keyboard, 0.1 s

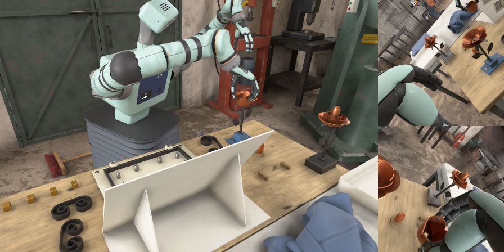R 184 325 831, 0 100 0, 100 1 -7, 36, tips 13 14 104, 18 62 105, 3 62 105. L 242 244 1226, 0 100 0, -51 0 86, 77, tips 13 6 104, 18 -84 105, 3 -84 105. Base. Camera 576, 0 47 88, 100 -1 0

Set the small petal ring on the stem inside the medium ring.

R> d7 r8 w16 q6 x15
